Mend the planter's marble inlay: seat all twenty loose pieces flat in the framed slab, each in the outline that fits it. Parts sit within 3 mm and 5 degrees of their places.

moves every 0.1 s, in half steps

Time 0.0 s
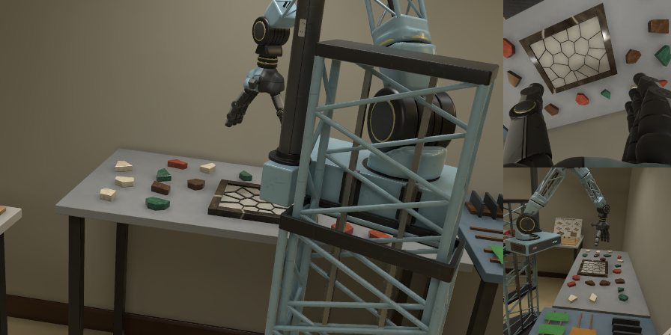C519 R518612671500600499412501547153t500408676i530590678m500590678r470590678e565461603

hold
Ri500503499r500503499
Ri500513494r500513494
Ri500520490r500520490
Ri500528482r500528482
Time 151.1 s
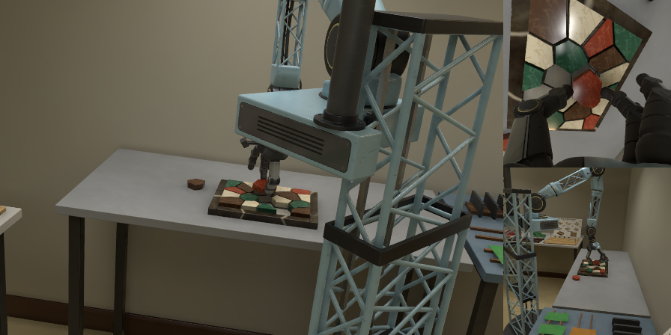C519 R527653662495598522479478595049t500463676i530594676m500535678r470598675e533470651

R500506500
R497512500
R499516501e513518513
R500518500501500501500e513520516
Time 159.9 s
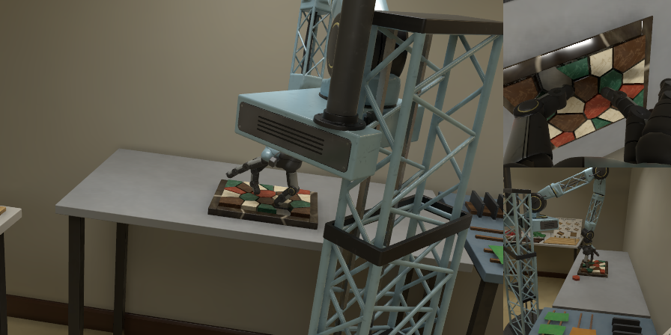C519 R529657648479597509413477543050t500462676i530624658m500536678r470624658e550475658

R510478496500496497500t500495500m500505500
R524480487501490496500t500492500m500508500
R555486473503476492500e513484490
R586492459503460489500m500504500e517490494
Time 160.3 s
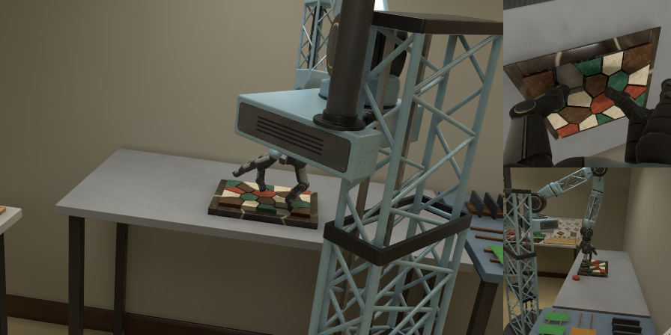C519 R537653644482598508407480532064t500456676i530624657m500543678r470624657e551471655

R612500448501450487500t500498500e513502501
R623506443501444484500e501514510
R625514441500442483500
R625518441497444483500
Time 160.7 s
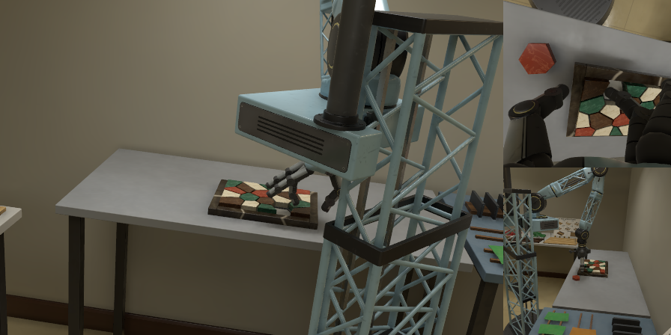C519 R562655632489599503401489492065t500455676i530624657m500543678r470624657e554473657

R618522445499448484500
R605520452497454486500
R572516465497466489500
R541512482499482493500
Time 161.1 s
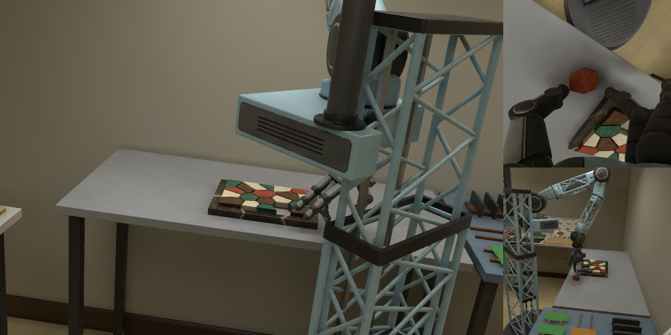C519 R581658623496600499407496463065t500455676i530624657m500543678r470624657e552484662

R516508493499492496500
hold
R500500500
hold
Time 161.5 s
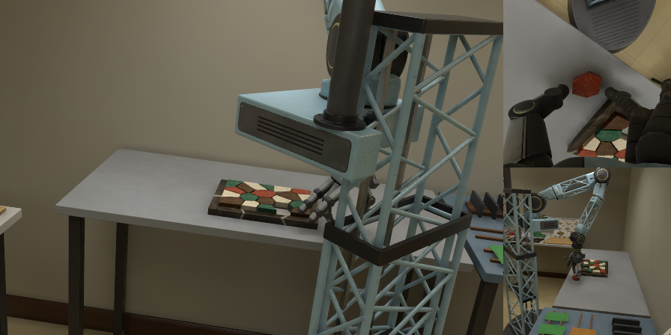C519 R582659622497600499408497461065t500455676i530624657m500543678r470624657e551486663

R500500500
R500508500
R500514500500502500500
R500520500
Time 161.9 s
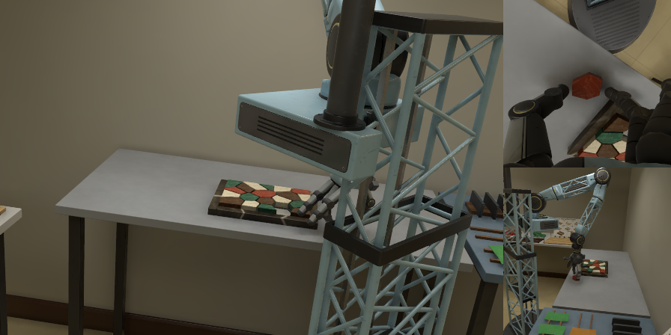C519 R582661622497600499407497462065t500455676i530624657m500543678r470624657e550488663

R500522500t500502500m500498500
R500518500t500505500m500495500
R500512500t500509500m500491500
Rt500511500m500489500
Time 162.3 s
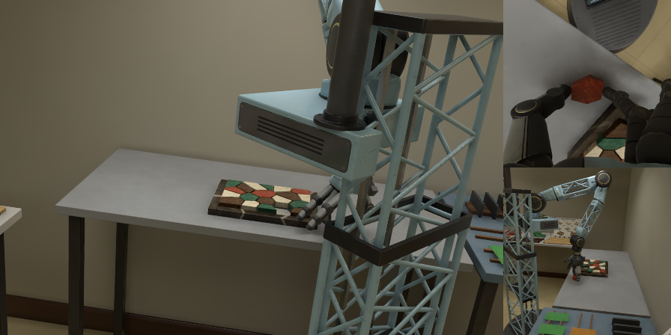C519 R583664622497600499407497462056t500459676i530624657m500538678r470624657e550493665

Rt500504500m500498500
Rt500502499i500498502m500495499r500499501
Rt500504498i500495505m500490497r500494505
Rt500507498i500493506m500487497r500493506
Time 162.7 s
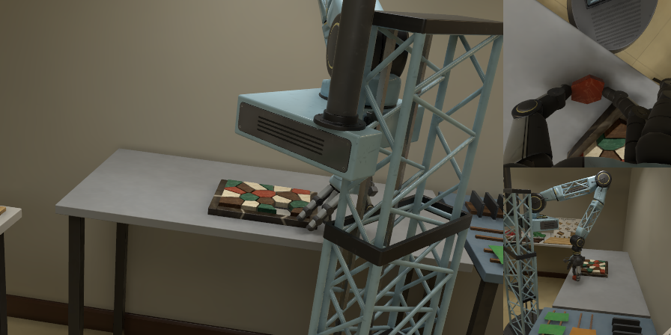C519 R582664622497600499407497462054t500460676i530622659m500537678r470621660e550493665

R500490500i500492506r500492506
R500478500t500509499i500492506m500488498r500492506
R500464500i500492506r500492506
R500456500i500492505r500492505
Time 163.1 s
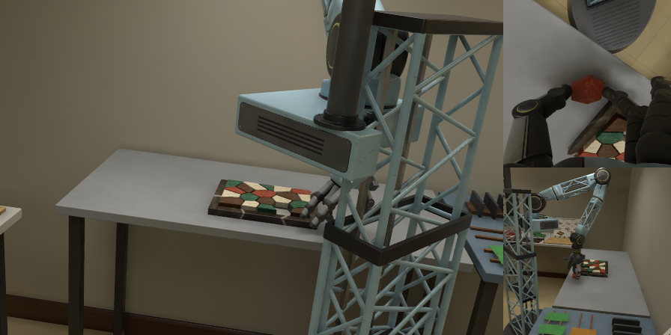C519 R582660622497600499407497462054t500461676i530614666m500537678r470613666e550488663

R494454503500508500500i500492505r500492505e517438475
R484458504500522500500t500508498i500492505m500487497r500492505e520440472
R465468513503548500500i500492505r500492505e516446473
R443480520504576501500i500492505r500492505e511456477
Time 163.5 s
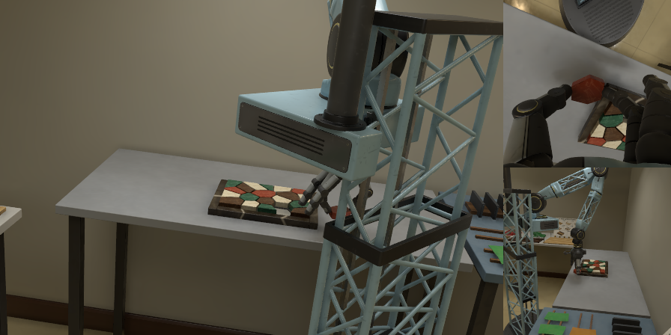C519 R577652624497600501401497486054t500461676i530602673m500537678r470602673e553476658

R428490527506596503500e509468483
R422496529507606504500
R418500531507608507500
R418502531508608509500
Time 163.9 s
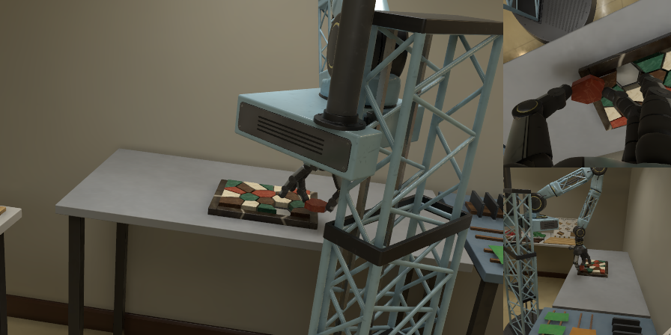C519 R561651631498600508419494558054t500461676i530598675m500537678r470598676e552471655

R418504531507610510500r500501499
R419506529507608510500
R425508529507600510500
R433508524507588510500r500498500
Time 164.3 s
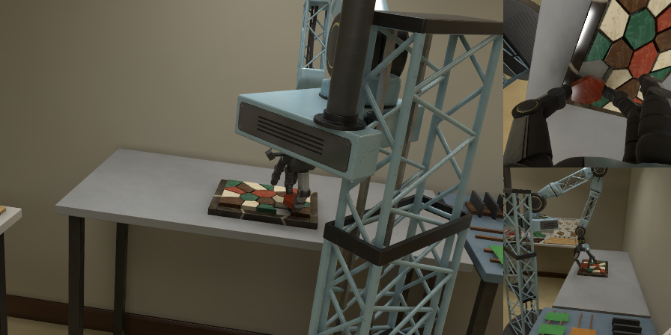C519 R545653637501599513482487597054t500461676i530598675m500537678r470599675e548471655

R455504517506562509500e511510506
R477502508503534506500r500496501e517508506
R493500504501514504500e514504503
Re506502500
